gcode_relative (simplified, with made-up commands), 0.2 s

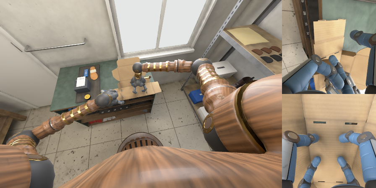R 625 -107 21, 0 0 -100, -74 68 0, 78, tips 0 -49 179, 48 0 179, 0 49 179, -48 0 179. L 551 131 81, 54 -7 -84, 61 72 33, 155, tips 0 83 179, -26 0 114, -2 -92 180, -13 0 179. Base. Camera 99 -14 840, 49 -11 -87, -22 -98 0

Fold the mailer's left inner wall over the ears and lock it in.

T1 G91 G1 X0.0 Y0.0 Z0.0 A0.0 B0.0 C0.0 S77.7
T2 G91 G1 X-6.2 Y21.4 Z1.3 A-1.0 B0.5 C0.2 S159.4
T2 M100 (middle) 0.4 -2.1 -0.5
